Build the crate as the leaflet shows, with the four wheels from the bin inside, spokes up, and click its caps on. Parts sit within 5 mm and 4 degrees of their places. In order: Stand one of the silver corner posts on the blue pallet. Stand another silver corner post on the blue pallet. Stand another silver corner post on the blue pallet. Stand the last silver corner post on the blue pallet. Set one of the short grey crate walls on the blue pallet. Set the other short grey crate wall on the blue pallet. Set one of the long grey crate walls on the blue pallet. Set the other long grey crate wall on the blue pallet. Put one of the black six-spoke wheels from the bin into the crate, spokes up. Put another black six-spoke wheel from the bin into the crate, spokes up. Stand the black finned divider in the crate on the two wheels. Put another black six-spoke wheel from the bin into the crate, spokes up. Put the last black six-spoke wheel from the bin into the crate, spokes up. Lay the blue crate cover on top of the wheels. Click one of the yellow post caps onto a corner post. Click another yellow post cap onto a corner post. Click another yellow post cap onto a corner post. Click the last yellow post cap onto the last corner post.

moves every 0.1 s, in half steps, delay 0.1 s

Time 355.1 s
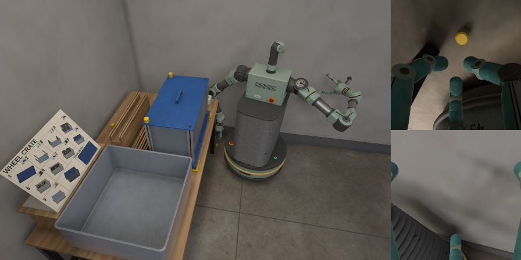C543 R754768669469513594551586505142t500418646i571541646m429541646e732773558 L543938697491599485552517584023t500520646i517490647m483490646e533813716

R497544499e502550499 L500544500e495548502
R497536499e503548501 L500536500e488542503
R497524499e503536501 L500526500e491530504
R499514498 Le495518502
hold
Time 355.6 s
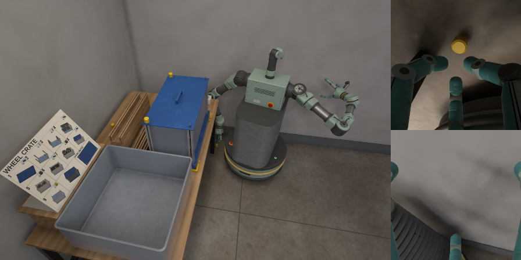C543 R754777669469513594551586505142t500418646i571541646m429541646e733784558 L544947697491599485552517584023t500520646i517490647m483490646e531823717

hold
hold
R497498499
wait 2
Lt500506500i505497500m495497500
Lt500512500i510494500m490494500
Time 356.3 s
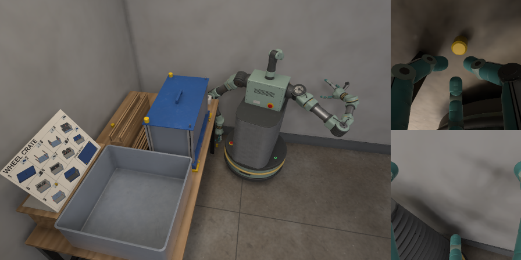C543 R754778669469513594551586505142t500418646i571541646m429541646e733784558 L543948697491599485552517584025t500521646i518490647m482490646e531823717

hold
hold
Li503498500
hold
L500504500
L497520499
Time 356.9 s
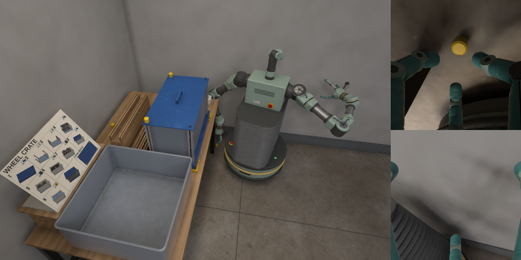C543 R754778669469513594551586505142t500418646i571541646m429541646e733784558 L543948697491599485552517584047t500532646i527484647m473484646e531823717

L497536499
L495548498
L497554497
L497556497
L499554498
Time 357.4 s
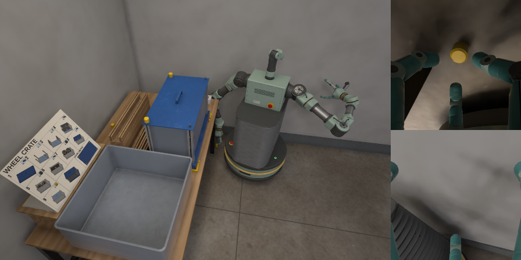C543 R754778669469513594551586505142t500418646i571541646m429541646e733784558 L543955697491599485552517584047t500532646i528484647m473484646e537828715

L500550500
L501540502
L502526504
hold
hold
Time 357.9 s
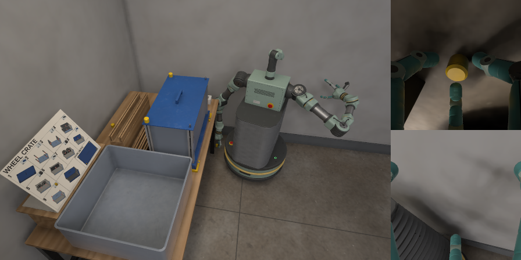C543 R754778669469513594551586505142t500418646i571541646m429541646e733784558 L543965697491599485552517584047t500531646i528484647m473484646e550837710

hold
Lt500502501
Lt500501501i499501500m501501500
Lt500492501i491505500m508505500
Lt500490501i490506500m510506500
Lt500499500i497502499m502501499
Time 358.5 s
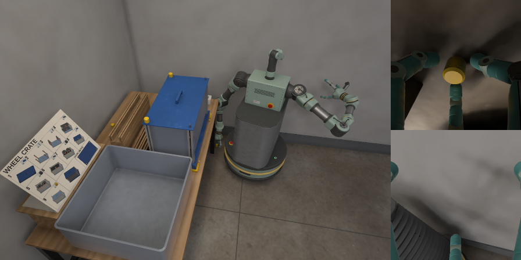C543 R754778669469513594551586505142t500418646i571541646m429541646e733784558 L543965697492599486552516584038t500527646i524486647m476487647e550837710

Lt500489496i486508494m514508494
Lt500479490i474515485m526515485
Lt500470483i465520474m535520474
hold
Lm532518476
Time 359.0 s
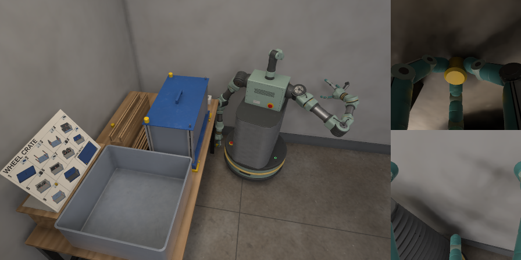C543 R754778669469513594551586505142t500418646i571541646m429541646e733784558 L543965697491599485552517584020t500519645i515491644m484491644e551837710

L497482497498498501500t500474484i469518476
L498462496t500474485i469518477m531518477
L498442501e415448520
L502432504e410442520
L502430505e420444518
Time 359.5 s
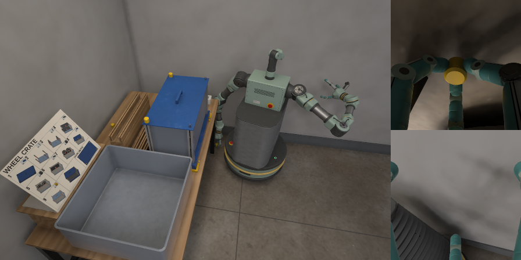C543 R754778669469513594551586505142t500418646i571541646m429541646e733784558 L542959696490598484551518584020t500519645i515491644m484491644e540831713

L502434504t500475486i470517478m530517478e438448519
L502452504502500499500e460462513
L501472502e479480507
hold
hold
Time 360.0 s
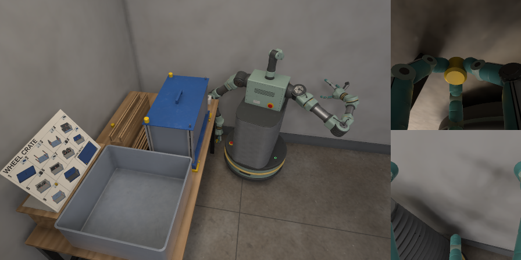C543 R754778669469513594551586505142t500418646i571541646m429541646e733784558 L543949697491598485551517584020t500519645i515491644m484491644e531823716

hold
hold
R500494500 L499496498
R500488500e500490500 L499490498e500490500
R499478498e500480500 L500480500t500476486i471517479m529517479e500480500
R497468499e500468500 L500468500e503470501
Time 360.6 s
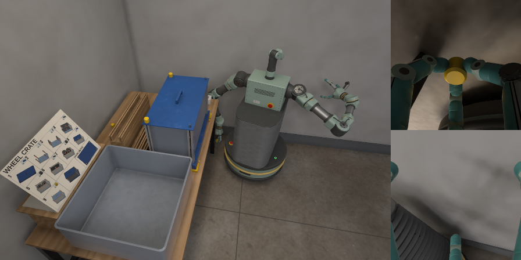C543 R754776669469513594551586505142t500418646i571541646m429541646e733783558 L543947697491598485551517584020t500519645i515491644m484491644e531822716

R497456499e500458500 L500458500e503458501
R497446499e500450500 L500448500e500450500
R499436498e502444499 L500438500e495440502
R499432498e503442501 L500434500e493438503
R497434499e503442501 L500434500e493438503
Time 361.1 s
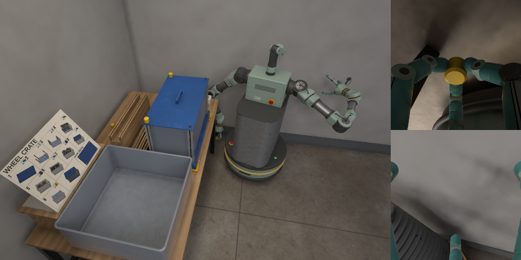C543 R754766669469513594551586505142t500418646i571541646m429541646e733773558 L543937697491598485551517584020t500519645i515491644m484491644e530812716

R497438499e500444500 L500440500e496442502
R497444499e500446500 L500446500e500446500
R499444498e500446500 L500446500e500448500
R499446498e500448500 L499448498e502448499
R499444498e500446500 L499444498e500446500
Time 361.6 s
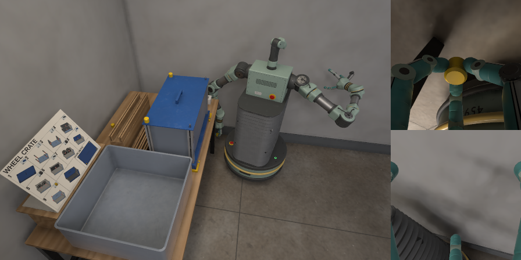C543 R754754669469513594551586505142t500418646i571541646m429541646e733761558 L543925697491598485551517584020t500519645i515491644m484491644e530800716

R497446499e500446500 L499446498e502446499
R497442499e500446500 L500442500e500444500
R497444499e500446500 L500444500e502446499
R499440498e500444500 L500442500e500444500
R499444498e500444500 L500446500e502446499
